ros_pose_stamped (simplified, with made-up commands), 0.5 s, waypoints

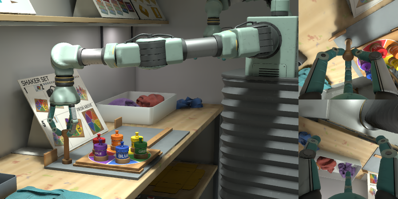R 409 -324 306, 0 0 -100, 0 100 0, 142, tips 0 -82 147, 71 41 147, -71 41 147. L 547 580 115, 0 0 -100, 21 -98 0, 22, tips 0 18 145, 16 -9 146, -17 -10 146. Base. Camera -368 1642 447, 49 -86 -16, -87 -50 0
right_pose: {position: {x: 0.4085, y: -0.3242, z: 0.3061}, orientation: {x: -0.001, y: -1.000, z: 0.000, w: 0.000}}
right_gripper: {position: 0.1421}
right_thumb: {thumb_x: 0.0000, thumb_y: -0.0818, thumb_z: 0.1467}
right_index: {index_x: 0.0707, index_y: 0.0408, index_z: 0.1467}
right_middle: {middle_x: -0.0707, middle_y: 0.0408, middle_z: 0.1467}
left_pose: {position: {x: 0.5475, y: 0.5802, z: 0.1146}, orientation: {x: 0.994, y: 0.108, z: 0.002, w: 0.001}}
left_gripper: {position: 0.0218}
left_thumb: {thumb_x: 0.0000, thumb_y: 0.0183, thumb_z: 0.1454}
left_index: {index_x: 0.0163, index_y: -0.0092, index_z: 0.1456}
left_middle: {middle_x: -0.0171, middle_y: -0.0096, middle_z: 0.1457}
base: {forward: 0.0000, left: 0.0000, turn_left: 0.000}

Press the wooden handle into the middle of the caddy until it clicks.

right_pose: {position: {x: 0.4084, y: -0.3244, z: 0.3061}, orientation: {x: -0.001, y: -1.000, z: -0.001, w: 0.001}}
left_pose: {position: {x: 0.5049, y: 0.5417, z: 0.1813}, orientation: {x: 0.994, y: 0.108, z: 0.002, w: 0.001}}
left_gripper: {position: 0.0071}
left_thumb: {thumb_x: 0.0000, thumb_y: -0.0064, thumb_z: 0.1306}
left_index: {index_x: -0.0146, index_y: 0.0087, index_z: 0.1218}
left_middle: {middle_x: 0.0148, middle_y: 0.0085, middle_z: 0.1218}
base: {forward: -0.0001, left: 0.0000, turn_left: 0.000}
